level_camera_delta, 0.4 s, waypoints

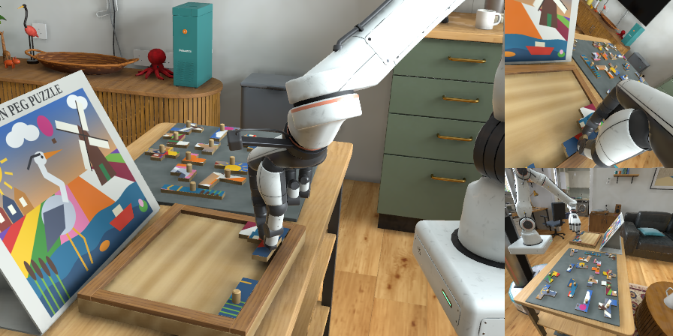R 40 472 916, 0 100 0, -27 0 96, 0, tips 21 51 177, 23 81 179, 9 62 96, -14 58 85, -31 58 77. Base. Camera 1301, 1 37 93, 100 -3 0

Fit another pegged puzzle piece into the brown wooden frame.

R500502502t501505499i500495499m500500500r500500500l500500500
